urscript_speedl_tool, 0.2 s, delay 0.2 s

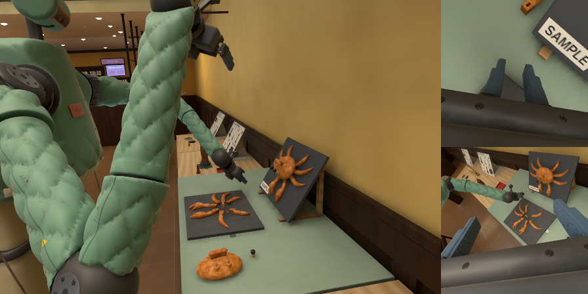R -24 -51 744, 27 45 85, 84 32 -43, 110. L 87 533 1374, 51 76 41, 63 1 -78, 27. Camera 1469, -1 24 97, 100 6 0

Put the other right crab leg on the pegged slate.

speedl(in_tool([0.001, -0.001, 0.002, 0.00, 0.00, 0.00]), a=5) # right
rq_move(0) # right
speedl(in_tool([0.124, -0.059, 0.113, -0.69, 0.10, 0.76]), a=5) # left
rq_move(192) # left
